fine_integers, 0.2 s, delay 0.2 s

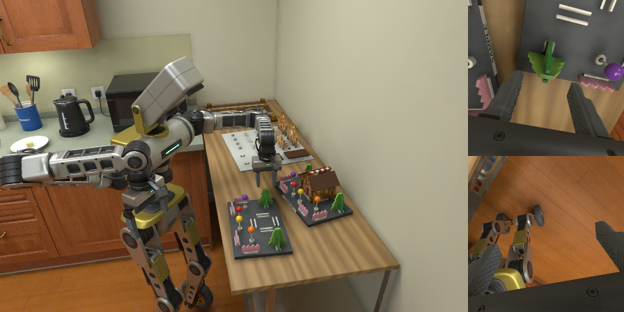R 288 -319 302, 0 0 -100, 0 -100 0, 110. L 396 212 127, -1 1 -100, -82 -58 0, 53. Base. Camera 851 -803 914, -44 74 -51, 87 49 -3
28751,-31887,30169,-31415,2,1,11000,39630,21201,12749,-27828,14448,293,5296,0,0,0

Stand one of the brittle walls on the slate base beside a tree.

28754,-31878,30175,-31414,2,0,11000,39643,21206,12983,-27831,14451,322,5296,-55,0,-20
